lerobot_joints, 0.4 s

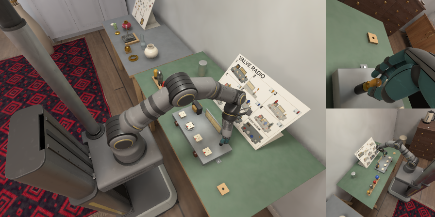R joints 9 50 5 78 149 -80 -34, 485 -138 95, 0 0 -100, -73 -68 0, 14, tips 11 25 105, 20 52 106, 4 51 105. Torso joints 586. Base. Camera 107 -347 835, 22 55 -81, 90 -43 -5
{"j1.pos": 8.8, "j2.pos": 49.5, "j3.pos": 4.7, "j4.pos": 78.5, "j5.pos": 149.0, "j6.pos": -80.4, "j7.pos": -34.5, "grip.pos": 18, "thumb_x.pos": 11.0, "thumb_y.pos": 24.6, "thumb_z.pos": 104.6, "index_x.pos": 20.4, "index_y.pos": 52.1, "index_z.pos": 106.0, "middle_x.pos": 4.1, "middle_y.pos": 51.2, "middle_z.pos": 105.1, "t1.pos": 585.6, "forward.pos": 0.0, "left.pos": 0.0, "turn_left.pos": 0.0}

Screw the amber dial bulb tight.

{"j1.pos": 9.2, "j2.pos": 34.2, "j3.pos": 6.8, "j4.pos": 106.3, "j5.pos": 122.9, "j6.pos": -51.3, "j7.pos": -54.6, "grip.pos": 26, "thumb_x.pos": 12.0, "thumb_y.pos": 22.6, "thumb_z.pos": 104.6, "index_x.pos": 20.4, "index_y.pos": 56.1, "index_z.pos": 105.0, "middle_x.pos": 5.1, "middle_y.pos": 56.2, "middle_z.pos": 105.1, "t1.pos": 585.5, "forward.pos": 0.0, "left.pos": 0.0, "turn_left.pos": 0.0}
